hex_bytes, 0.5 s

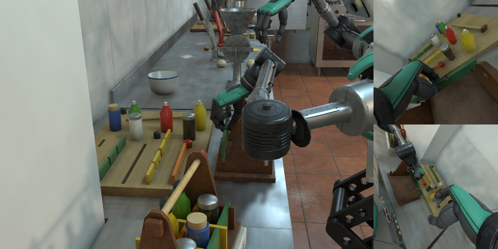R 256 238 1317, -7 100 -3, -88 -7 -47, 40, tips 15 19 124, 24 74 125, 6 75 125, -10 40 67, -21 39 60. L 97 441 1107, -5 100 3, 99 5 -16, 3, tips 15 -37 124, 23 -55 125, 6 -55 125, -10 -43 56, -22 -42 51. Base. Camera 549, -1 36 93, 100 3 0

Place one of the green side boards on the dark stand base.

80080080080080080094D80080080080080080080080080080080080080080080080080489F800800800FFF800800800800800800800800800800800800800800800800800800
